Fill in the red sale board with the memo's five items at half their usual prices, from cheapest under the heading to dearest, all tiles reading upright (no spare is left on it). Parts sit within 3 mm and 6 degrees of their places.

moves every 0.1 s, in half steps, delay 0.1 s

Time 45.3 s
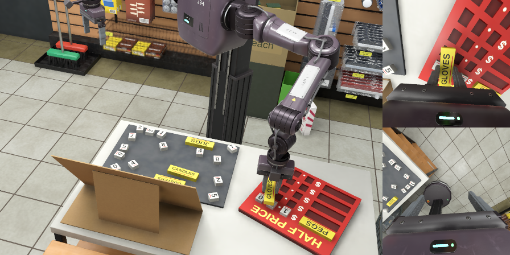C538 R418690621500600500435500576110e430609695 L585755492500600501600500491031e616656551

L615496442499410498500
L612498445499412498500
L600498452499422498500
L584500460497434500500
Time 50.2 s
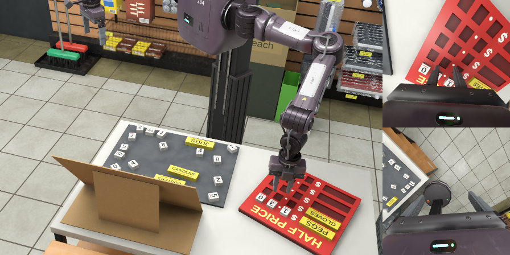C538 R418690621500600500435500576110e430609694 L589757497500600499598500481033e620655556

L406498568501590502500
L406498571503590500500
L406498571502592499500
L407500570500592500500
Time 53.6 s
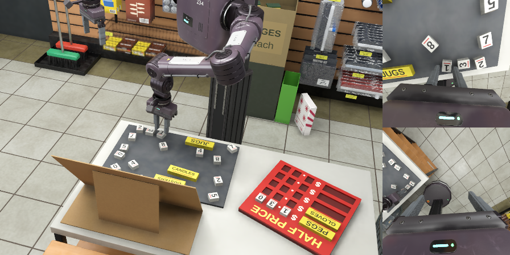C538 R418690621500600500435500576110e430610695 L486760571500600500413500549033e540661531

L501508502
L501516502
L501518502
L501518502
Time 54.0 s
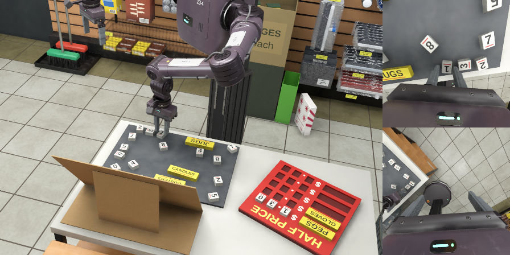C538 R418690621500600500435500576110e430610695 L486763572500600500413500549033e539663532

L501514502
L501506502500498500485
L503502500
hold
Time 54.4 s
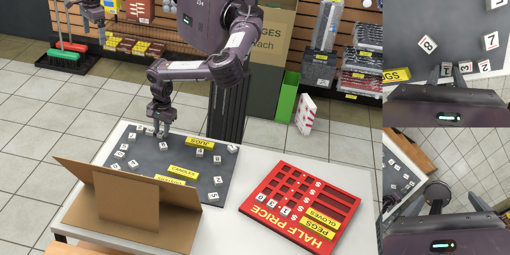C538 R418690621500600500435500576110e430610695 L486765572500600500412500548033e539664532

hold
L501498502
hold
L501496502
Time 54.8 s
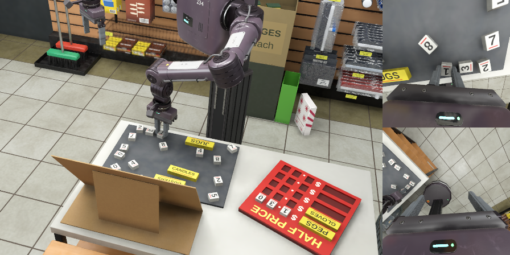C538 R418690621500600500435500576110e430610695 L486765572500600500412500548025e539664532

L501484502
L503470500500500500490
L511464494500494500500
L523462487500484500500
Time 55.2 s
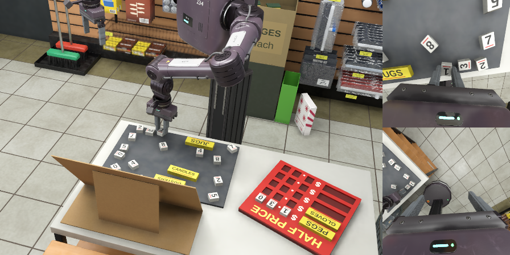C538 R417690621500600500435500576110e430610695 L486761572500600500412500548025e540663532

L543472470500470500500
L564484456500454500500
L586492441500438500500e609490489
L600498429500426500500e630490498
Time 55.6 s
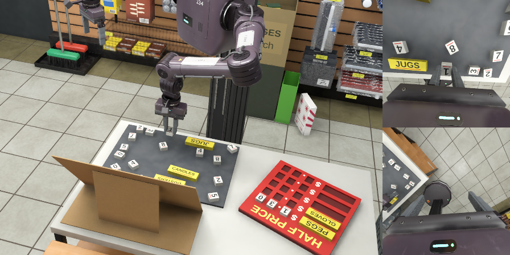C538 R417690621500600500435500576110e430610695 L497755563500600500402500520025e553660529

L604500426500422500500e638494512
L606500427500422500500
L604498428500424500500
L604498428499422498500
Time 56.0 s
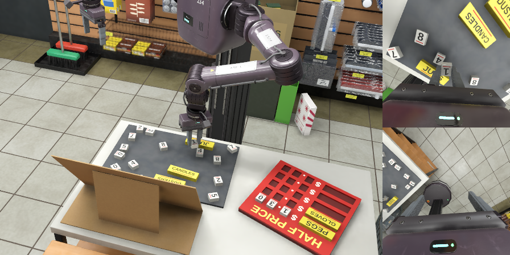C538 R418690621500600500435500576110e430609695 L520755547499600500408500461025e584658531

L604500428499422498500
L604500426499422498500
L603498427500422500500
L604498428500422500500e557500554
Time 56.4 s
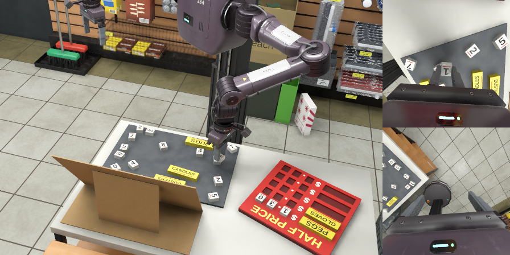C538 R418690621500600500435500576110e430609695 L544755530500600500447500415025e608657544

L604498428499424498500e545506549
L601498428499424498500
L601498428500422500500
L604498428500422500500
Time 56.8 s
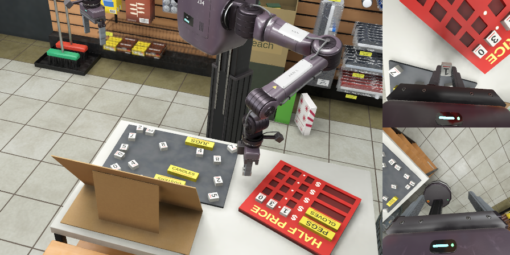C538 R418690621500600500435500576110e430609694 L567755513500600500505500400025e619657555

L604498428499422498500
L600498429499424498500e496506498
L589498438499434498500
L572498449499444498500
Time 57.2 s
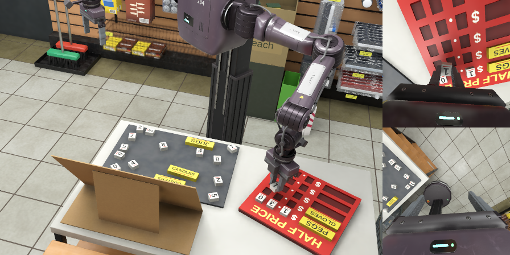C538 R418690621500600500435500576110e430609694 L590756496499600501560501420025e621658557

L553506464499458498500
L535514477499474498500
L521518488497486500500
L509518495498494501500
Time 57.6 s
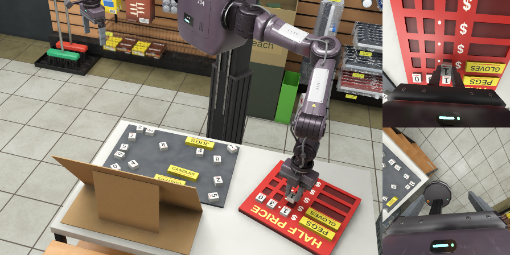C538 R418690621500600500435500576110e430609695 L600758488500600500580500440025e618658554

L504514502500498500500
L500508503
hold
hold
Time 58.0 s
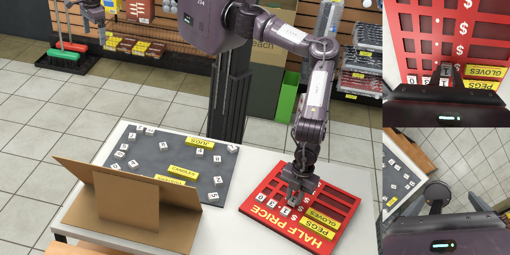C538 R418690621500600500435500576110e430609695 L601761488500600500581500442025e617658552

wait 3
L498498504
hold
L500496503
L500496503
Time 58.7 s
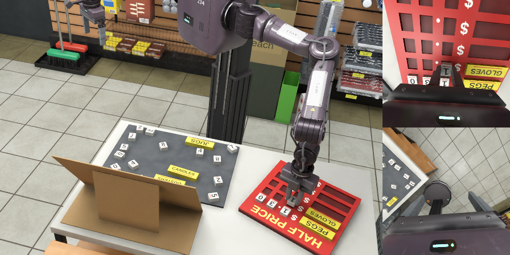C538 R418690621500600500435500576110e430609695 L601761488500600500581500442025e617658552

hold
hold
L500502503
L500506503
L500508503
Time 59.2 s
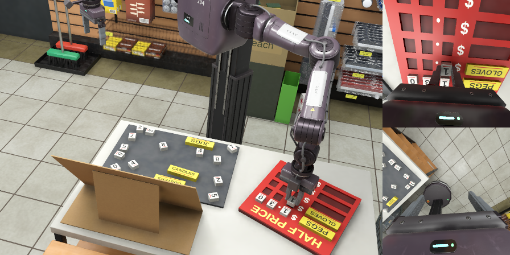C538 R418690621500600500435500576110e430609695 L601762488500600500581500442025e617658552

L501508504
L503506503
L501504502
L501502502
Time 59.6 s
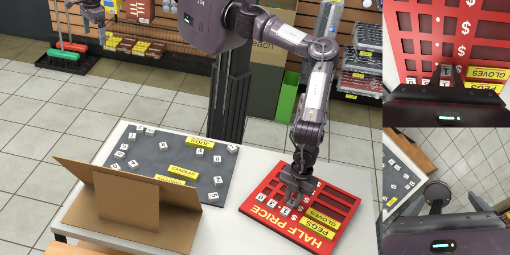C538 R418690621500600500435500576110e430609695 L601764488500600500581500441025e616658551

hold
hold
L500498503500500500510
L500498503500500500506
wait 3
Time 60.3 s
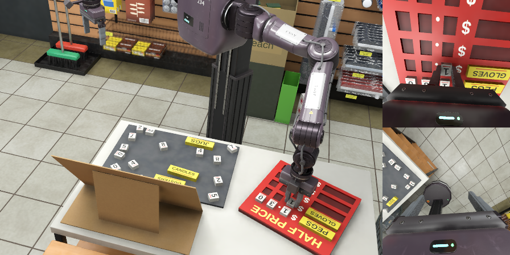C538 R418690621500600500435500576110e430609694 L601764488500600500581500441025e616658551

hold
L500496503
L500484503
L501470504500500500504
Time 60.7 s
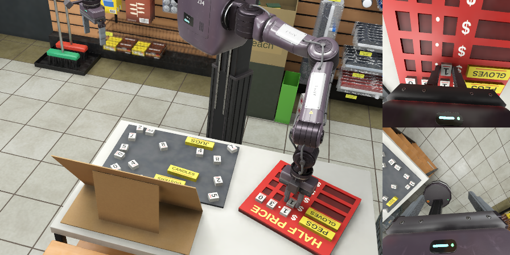C538 R418690621500600500435500576110e430609695 L601764488500600500581500442031e616658552

L496464511500506500500
L488466523500516500500
L473478543500534500500e520504528
L458492562500550500500
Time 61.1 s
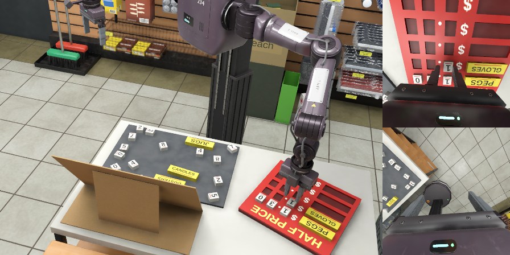C538 R418690621500600500435500576110e430609695 L599757491500600500578500437031e619657555

L443498582500566500500
L434500597500578500500
L430498604500584500500e520496530
L430498604500584500500e513498523
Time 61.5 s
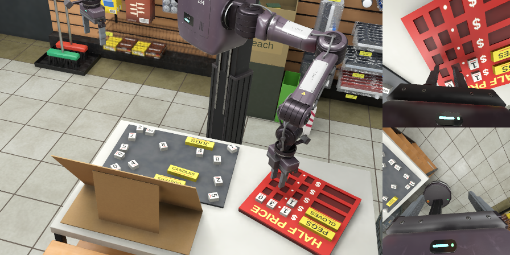C538 R418690621500600500435500576110e430609694 L587757508500600500538500408035e625657563

L431500602501582502500e509494511
L430500604501582502500e502492499
L430498604500584500500e494494489
L433498601500582500500e487494477
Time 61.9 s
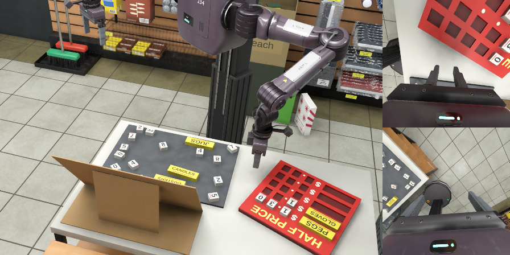C538 R418690621500600500435500576110e430609694 L570757533500600500466500406035e627655566

L439500590501572502500e483500470
L450500574501560502500
L464500555500544500500
L477502539500528500500
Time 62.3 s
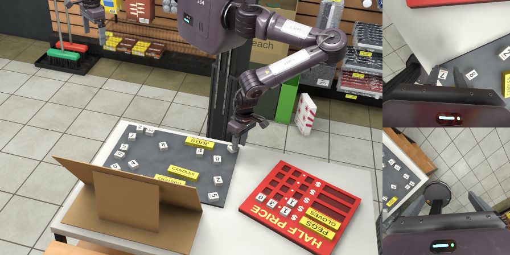C538 R418690621500600500435500576110e430609694 L558757550500600500426500432035e624655561

L486506521500514500500
L494512512500506500500
L499512506500502500500
L501508502
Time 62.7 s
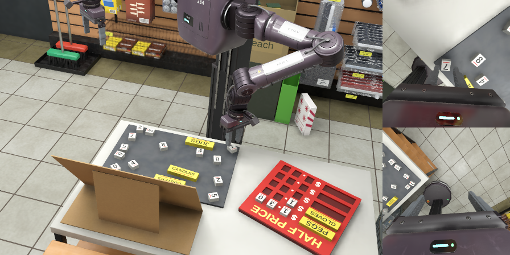C538 R418690621500600500435500576110e430609694 L555759556500600499417500444035e620655556

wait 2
L500498503
hold
L500500503
L500508503
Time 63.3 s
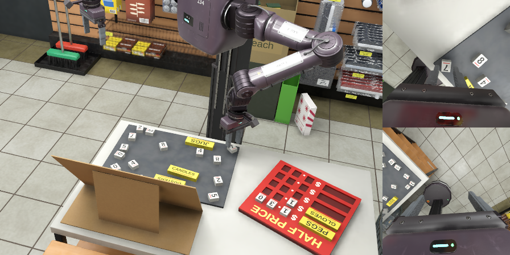C538 R418690621500600500435500576110e430609694 L555760556500600500417500444035e620655556

L501516504
L501518504
L500516503
L501512502
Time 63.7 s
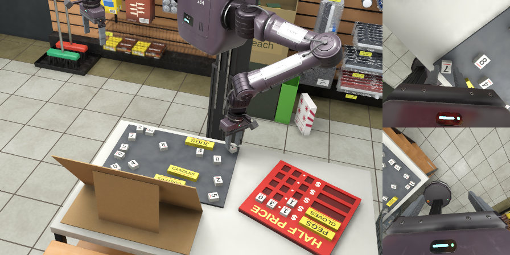C538 R418690621500600500435500576110e430609694 L555763556500600500417500444035e618656554

L501508502500500500483
hold
hold
L500498503
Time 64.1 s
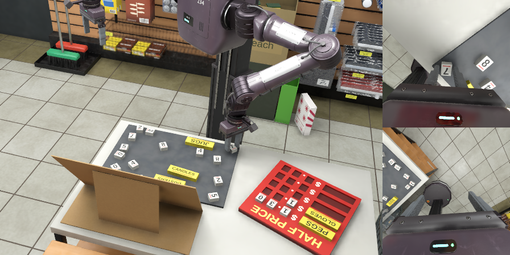C538 R418690621500600500435500576110e430609694 L555765556500600500417500444035e618656553

hold
hold
L500496503
L501484502
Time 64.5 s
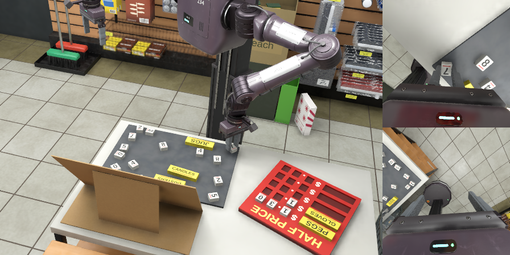C538 R418690621500600500435500576110e430609694 L554765556500600500417500444025e618656553

L503470500500498500490
L506462495500492500500
L511462486500484500500
L522472467500468500500e522502531
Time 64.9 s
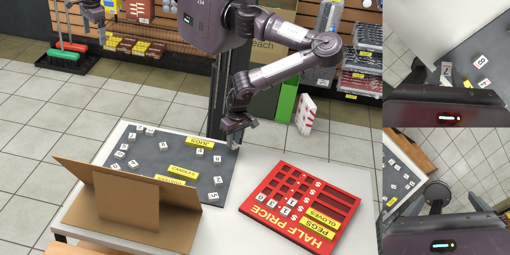C538 R418690621500600500435500576110e430609694 L555758555500600500420500440025e622655558

L532484448500450500500e522508534
L544494431500434500500
L553498416500422500500
L555498412500418500500
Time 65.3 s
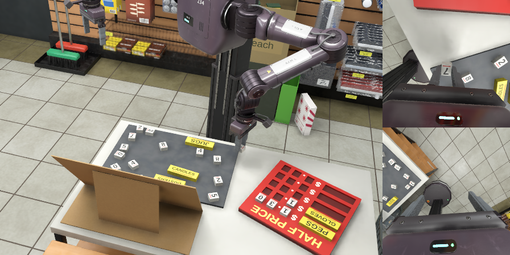C538 R418690621500600500435500576110e430609694 L562755544500600500445500416025e626655564

L555498412499418498500e500508503
L555498412499418498500e498510494
L555498412497416500500e491508486
L555498412497416500500e487506477
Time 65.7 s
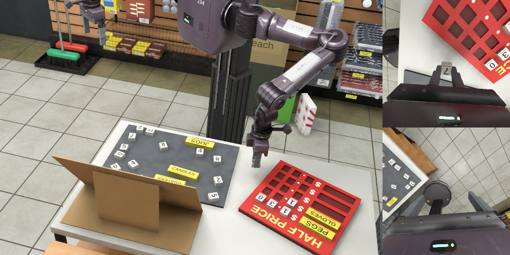C538 R418690621500600500435500576110e430609694 L576755521500600500515500401025e626657565

L552498414500420500500e483508475
L546498424500428500500
L539498437499440498500
L529506456499456498500
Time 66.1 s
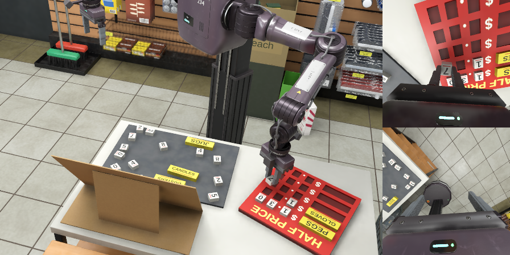C538 R418690621500600500435500576110e430609694 L586756504500600501563501423025e623658560

L520514471497470500500
L511518486497484500500
L506518495500494500500
L502514499
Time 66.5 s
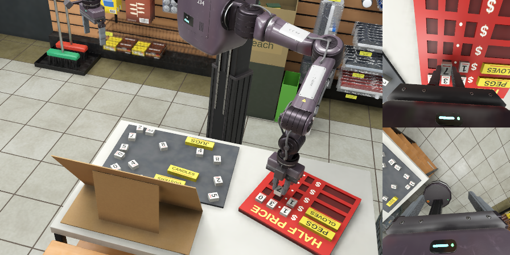C538 R418690621500600500435500576110e430609695 L591759496500600500581500441025e620658555

L500508503
hold
hold
L501498504
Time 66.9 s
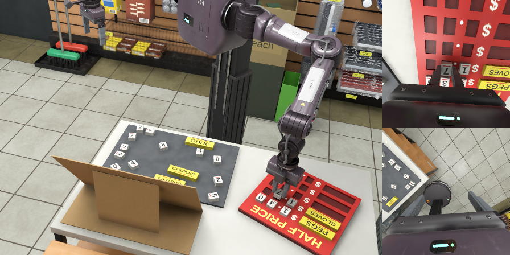C538 R418690621500600500435500576110e430609695 L590761496500600500581500442025e619658555

hold
hold
hold
L500502503
L500506500
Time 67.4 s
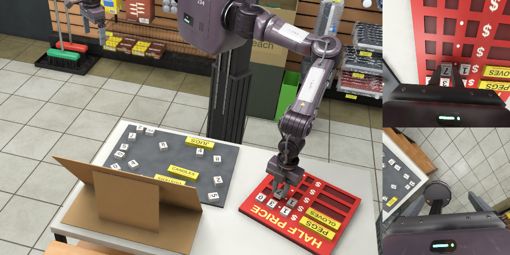C538 R418690621500600500435500576110e430609695 L591761496500600500581500441025e619658555

L500508500
L500508503
L500506503
L501506502
